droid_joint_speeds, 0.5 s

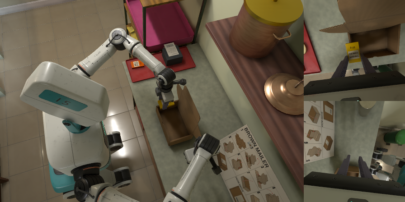R joints 126 40 -115 85 -63 93 -50, 499 -248 196, 0 0 -100, -100 0 0, 34. L joints 109 27 -101 92 -73 88 -116, 470 102 119, -1 0 -100, 1 -100 0, 49. Torso joints 204. Base. Camera 229 -395 1215, 15 43 -89, 96 -29 2

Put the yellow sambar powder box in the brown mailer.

[0.00, 0.00, 0.00, -0.01, 0.00, 0.01, 0.00, 0.74, -0.07, -0.70, 0.02, -0.65, 0.05, -0.01, 0.05, 0.64, -0.004, 0.000, 0.000, 0.000]
